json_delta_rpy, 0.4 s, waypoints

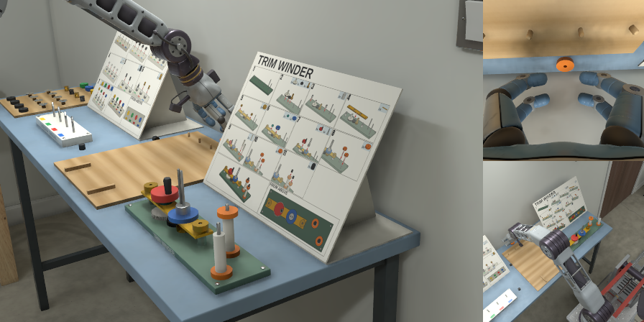R 321 -761 871, 0 -52 -85, 100 -1 0, 44, tips 18 -30 131, 18 30 131, -18 30 131, -18 -30 130. Base. Camera -1006 -37 1335, 81 -47 -35, -51 -86 -4

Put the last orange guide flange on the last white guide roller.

{"arm": {"position": {"x": 2.9, "y": -21.0, "z": -41.5}, "rotation": {"roll": -1.0, "pitch": 0.0, "yaw": 1.1}, "grip": 0.34, "thumb": {"thumb_x": 0.0, "thumb_y": 0.5, "thumb_z": 0.0}, "index": {"index_x": 0.0, "index_y": 0.3, "index_z": 0.1}, "middle": {"middle_x": 0.0, "middle_y": -0.4, "middle_z": -0.1}, "ring": {"ring_x": 0.0, "ring_y": 0.4, "ring_z": 0.2}}}
